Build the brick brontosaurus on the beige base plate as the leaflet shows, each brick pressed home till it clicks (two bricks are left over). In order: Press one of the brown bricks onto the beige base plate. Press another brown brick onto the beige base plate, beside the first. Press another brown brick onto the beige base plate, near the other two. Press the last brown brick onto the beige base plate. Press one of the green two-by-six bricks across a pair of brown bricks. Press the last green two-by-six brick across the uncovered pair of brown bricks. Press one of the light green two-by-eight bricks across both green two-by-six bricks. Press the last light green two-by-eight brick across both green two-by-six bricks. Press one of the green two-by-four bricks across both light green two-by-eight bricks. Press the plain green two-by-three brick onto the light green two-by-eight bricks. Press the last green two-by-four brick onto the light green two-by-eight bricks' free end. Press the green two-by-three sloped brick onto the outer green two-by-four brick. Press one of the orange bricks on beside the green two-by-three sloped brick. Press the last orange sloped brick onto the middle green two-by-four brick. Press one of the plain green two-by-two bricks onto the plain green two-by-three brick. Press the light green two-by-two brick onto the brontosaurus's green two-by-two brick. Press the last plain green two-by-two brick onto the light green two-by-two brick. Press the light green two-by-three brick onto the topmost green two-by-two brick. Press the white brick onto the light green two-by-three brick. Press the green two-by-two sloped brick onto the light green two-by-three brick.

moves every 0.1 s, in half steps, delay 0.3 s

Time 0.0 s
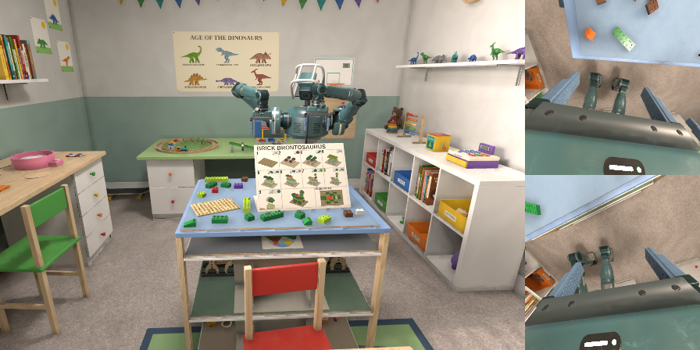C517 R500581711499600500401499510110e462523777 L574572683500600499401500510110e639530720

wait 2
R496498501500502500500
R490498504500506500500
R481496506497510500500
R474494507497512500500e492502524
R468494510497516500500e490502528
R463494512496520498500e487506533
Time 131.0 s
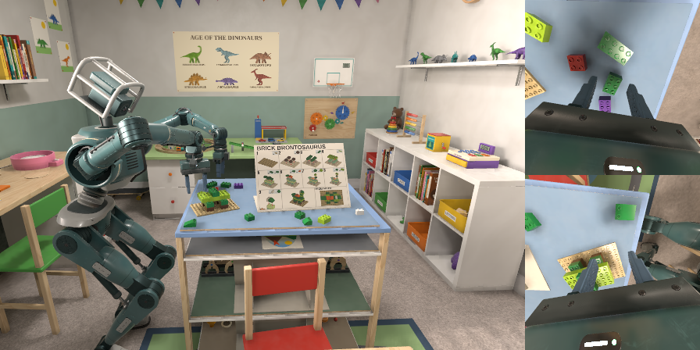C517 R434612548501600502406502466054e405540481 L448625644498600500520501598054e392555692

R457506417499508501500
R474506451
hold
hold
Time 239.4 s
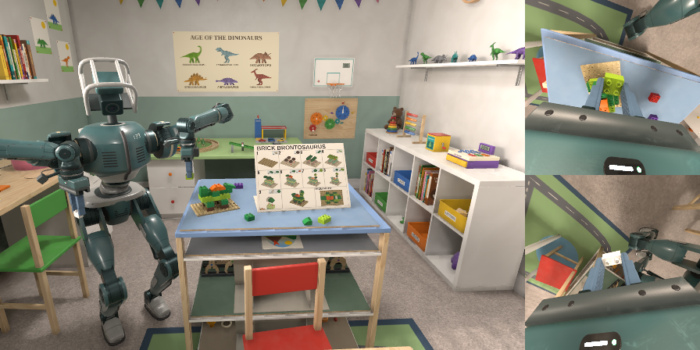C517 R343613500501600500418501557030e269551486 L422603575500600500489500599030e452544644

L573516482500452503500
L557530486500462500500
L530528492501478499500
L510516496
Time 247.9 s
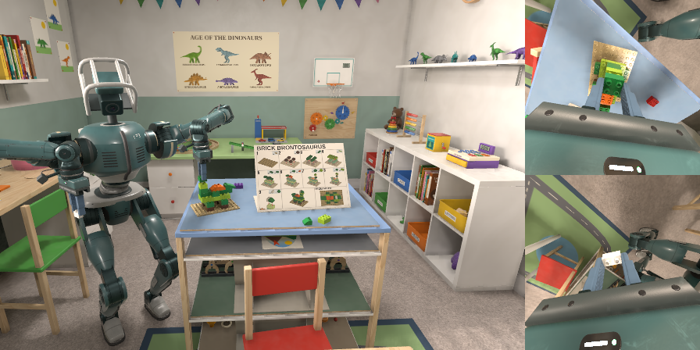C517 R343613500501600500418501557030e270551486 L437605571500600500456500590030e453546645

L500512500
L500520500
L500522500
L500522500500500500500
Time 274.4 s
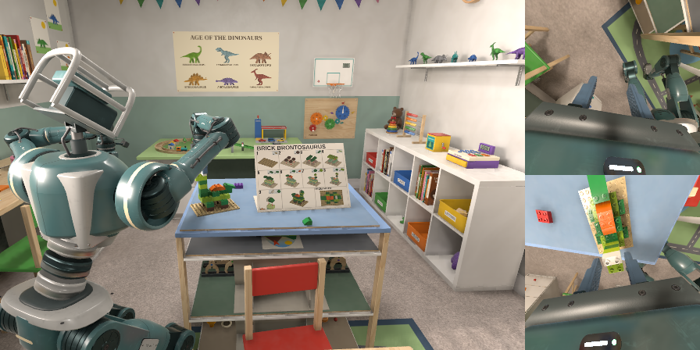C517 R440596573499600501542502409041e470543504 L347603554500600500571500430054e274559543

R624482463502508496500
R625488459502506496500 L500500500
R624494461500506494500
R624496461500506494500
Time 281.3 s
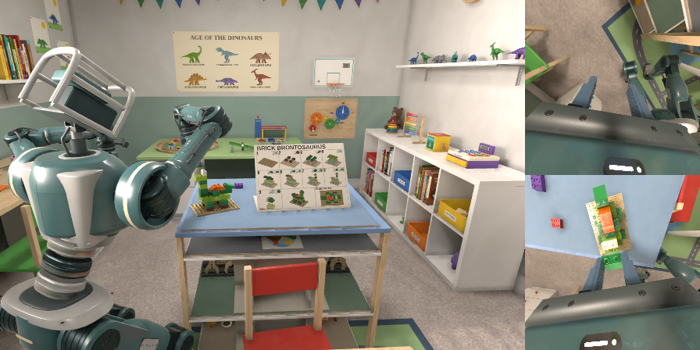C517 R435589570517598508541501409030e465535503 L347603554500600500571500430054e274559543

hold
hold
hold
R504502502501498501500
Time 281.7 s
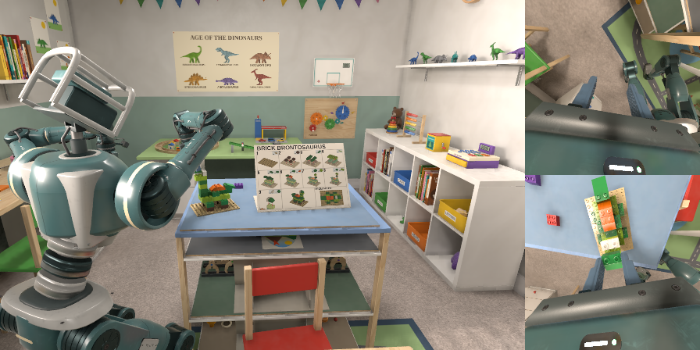C517 R434594571517598509542501409030e465537503 L347603554500600500571500430054e274559543

R508506503
R507510502
R504508502
R501508501
R500508500
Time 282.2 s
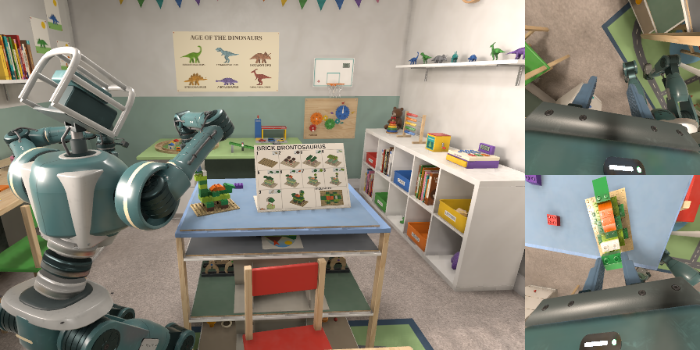C517 R435594571516598509542502409030e466537503 L347603554500600500571500430054e274559543

R500508500499500501500
R500508500
R500514500
R500520500
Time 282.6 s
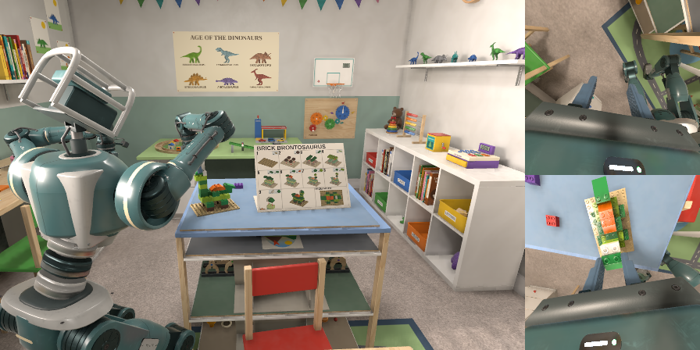C517 R436596571516598510542502409030e467538503 L347603554500600500571500430054e274559543

R500524500
R500528500
R500530500
hold
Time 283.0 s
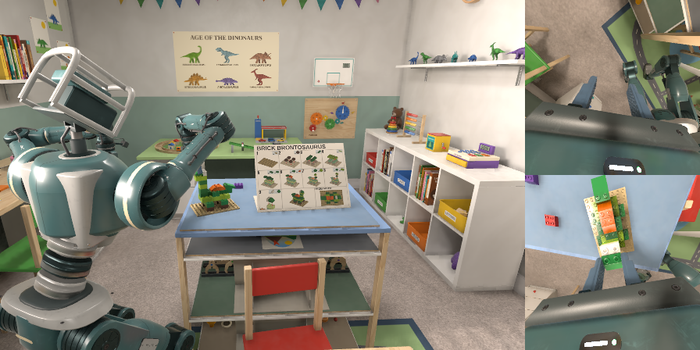C517 R436597571516598510542502409030e467538504 L347603554500600500571500430054e274559543

hold
R500512500
R500496500500500503500
R500488500
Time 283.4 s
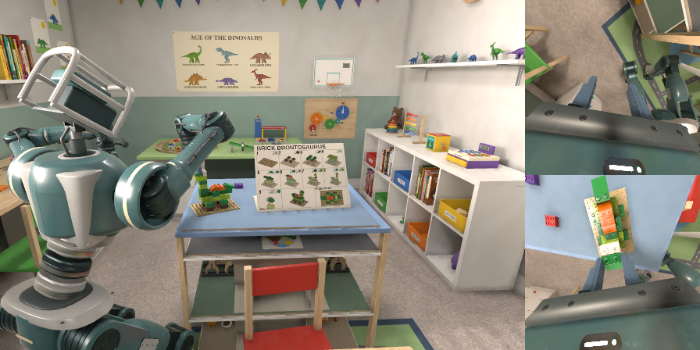C517 R436597571516598510542502409031e467538504 L347603554500600500571500430054e274559543

R500488500
R500496500
R501502501
R500506500
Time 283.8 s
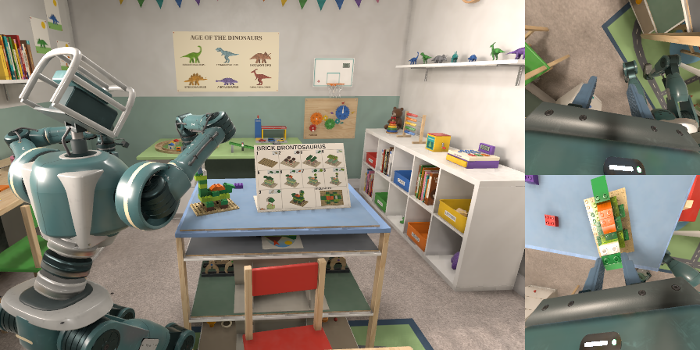C517 R436597571515598509542502409030e467538503 L347603554500600500571500430054e274559543

R500508500
R500506497
hold
hold
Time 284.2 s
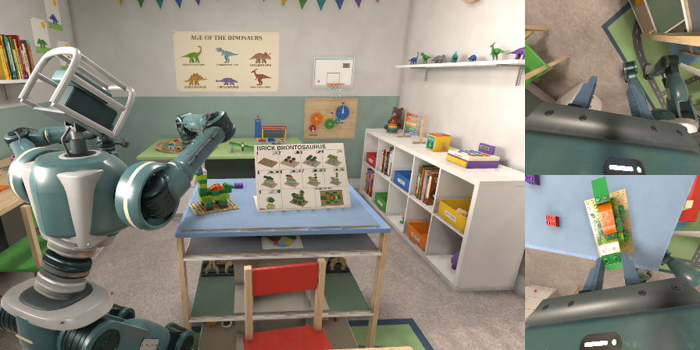C517 R436597571515598510542502409030e467538503 L347603554500600500571500430054e274559543

R503502500
R503502503
hold
R497502503
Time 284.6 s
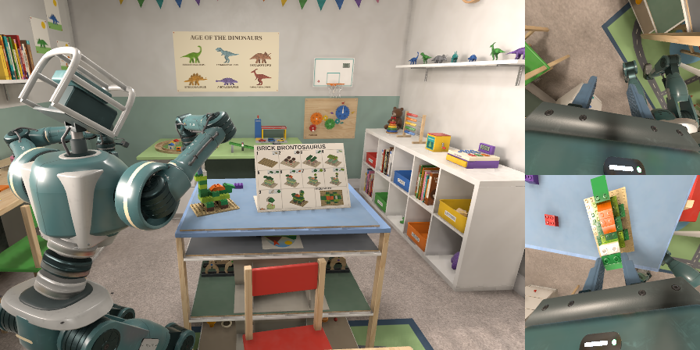C517 R436597571515598510542503409030e468538503 L347603554500600500571500430054e274559543

hold
R497502500
R496502498
R499502499
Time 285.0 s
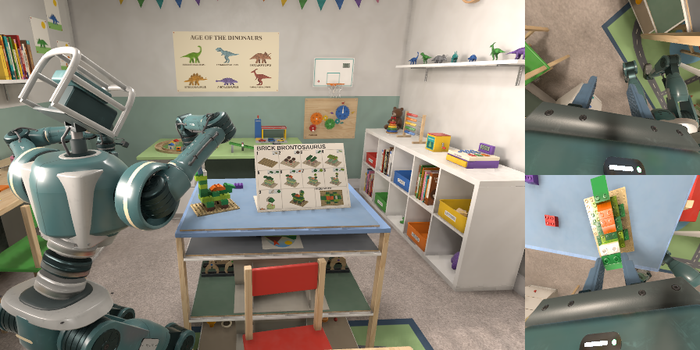C517 R436597571515598510542502409030e467539503 L347603554500600500571500430054e274559543

R500504500
R501510499
R501518499
R500524500
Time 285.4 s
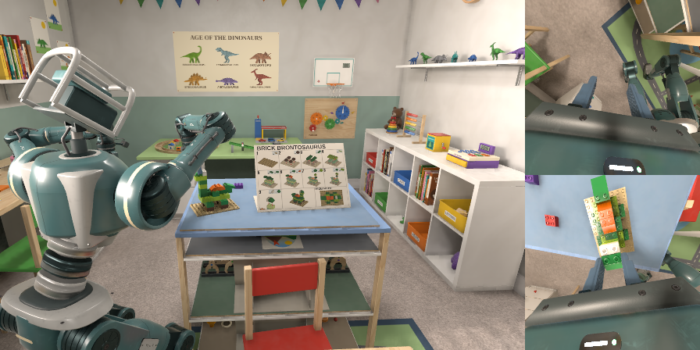C517 R436597571516598510542502409030e467538503 L347603554500600500571500430054e274559543

R501524501497500500500
hold
R503524500
hold
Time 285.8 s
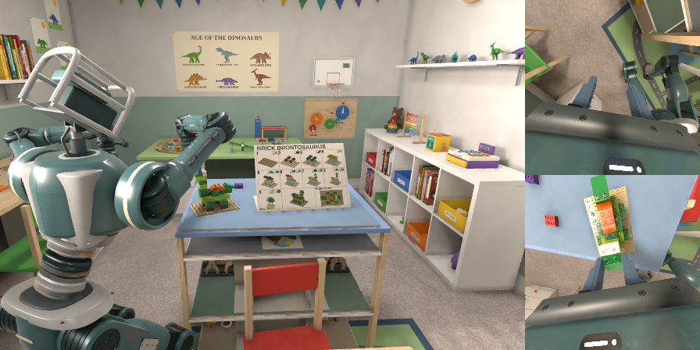C517 R436598571516598510542503409030e468539503 L347603554500600500571500430054e274559543

hold
R501512501499500501500
R500502500500500500511
R500500500
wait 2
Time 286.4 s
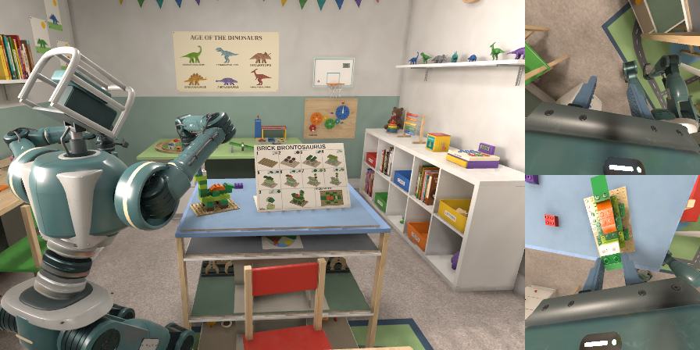C517 R436598571515598510542503409030e467539504 L347603554500600500571500430054e274559543

hold
hold
R500498500
hold
R500494500
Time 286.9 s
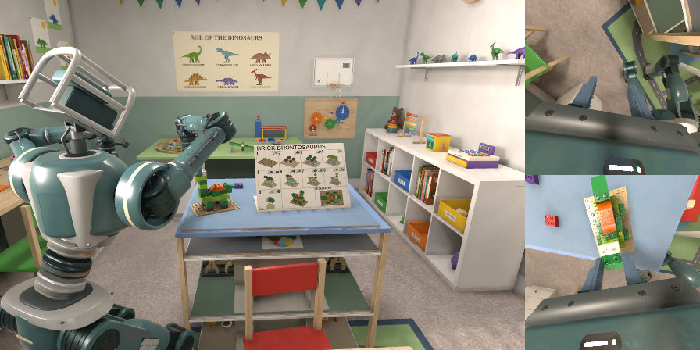C517 R435598571516598510542503409037e468539503 L347603554500600500571500430054e274559543

R501464499e495482491
R505436490e495470483
R515442451e526464457
R527468411500500500540e558470433
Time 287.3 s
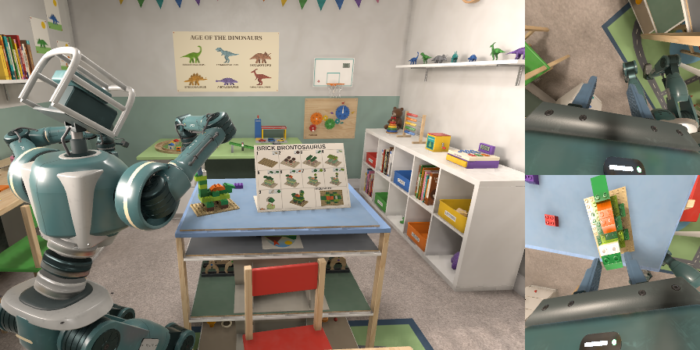C517 R435598571516598510542503409041e468539503 L347603554500600500571500430054e274559543

R536486388500500500540e572476418
R537494386500500500540e571484414
R535496384497500500537
R537498383497500500500
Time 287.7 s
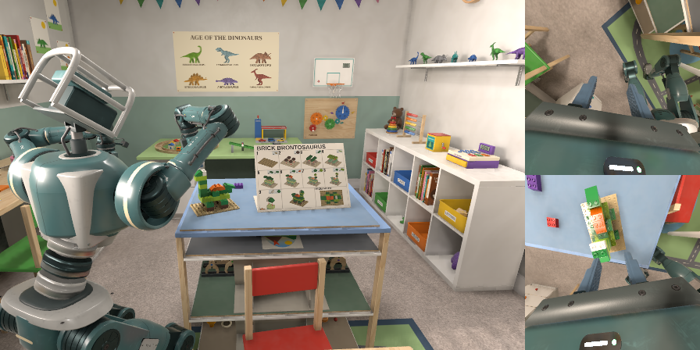C517 R438587561515598511542503410044e473532495 L347603554500600500571500430054e274559543

R537500383
R535500387
R530500400e542516413
R525500415e529514425
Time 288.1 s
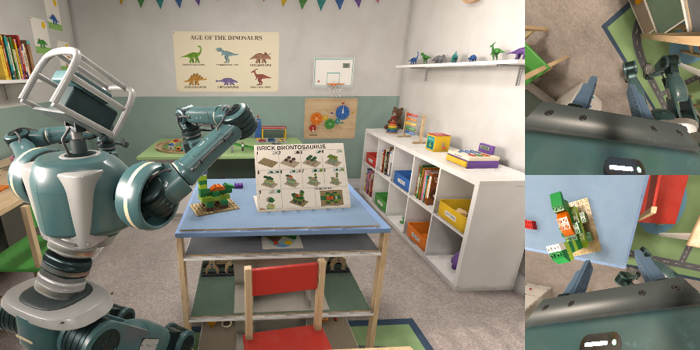C517 R445586537515598511543504410080e487530476 L347603554500600500571500430054e274559543

R515500448
hold
hold
R500502500
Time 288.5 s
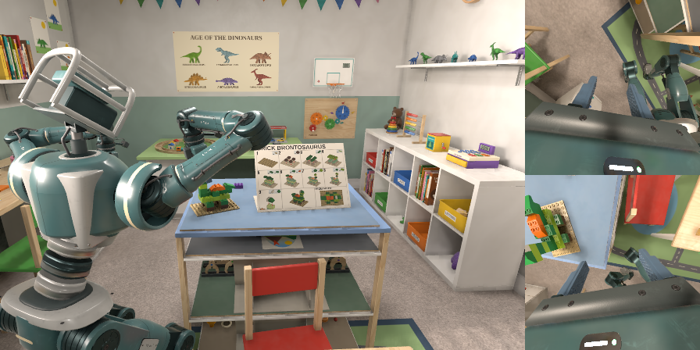C517 R452585516515598511543504410090e497533458 L347603554500600500571500430054e274559543

hold
hold
hold
hold
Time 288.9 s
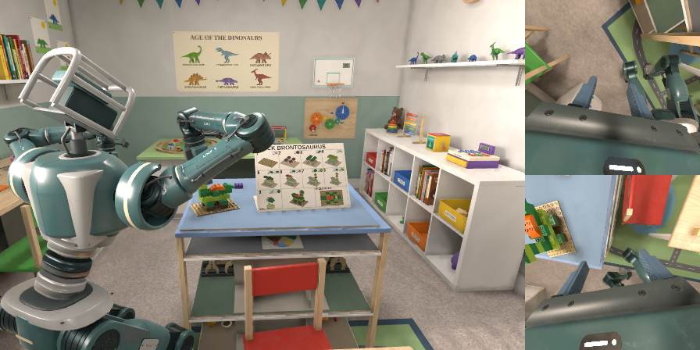C517 R452585513515598511543503410090e497534456 L347603554500600500571500430054e274559543

hold
hold
hold
hold
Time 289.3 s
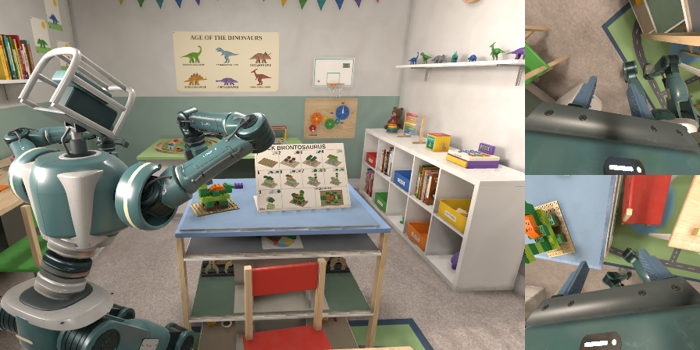C517 R452586513515598510543503410090e497534456 L347603554500600500571500430054e274559543

hold
hold
hold
hold
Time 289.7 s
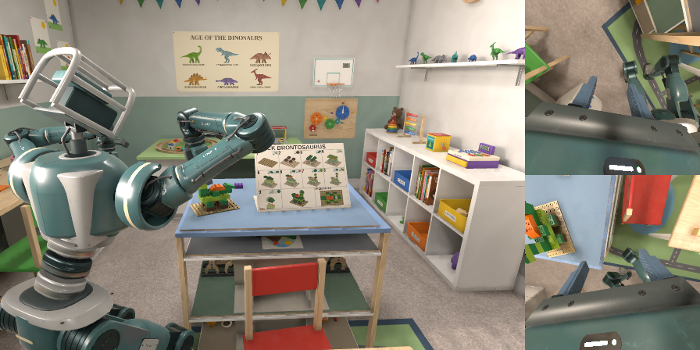C517 R452586513515598510543503410090e497534456 L347603554500600500571500430054e274559543

done
